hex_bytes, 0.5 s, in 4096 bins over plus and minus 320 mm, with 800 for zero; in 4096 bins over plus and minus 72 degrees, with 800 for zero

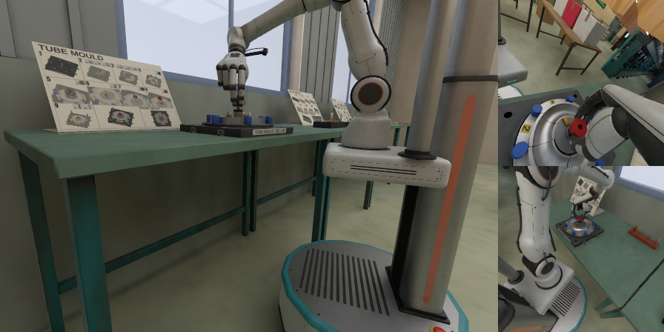R -40 -49 916, 1 100 0, -9 0 -100, 34, tips 22 39 176, 34 95 178, 9 93 177, -14 61 79, -31 59 72. Base. Camera 888, 1 21 98, 100 -3 0

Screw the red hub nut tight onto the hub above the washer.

7FD80381D7FA7F7A72DD3800800800800800800800800800800800800800800800800800800
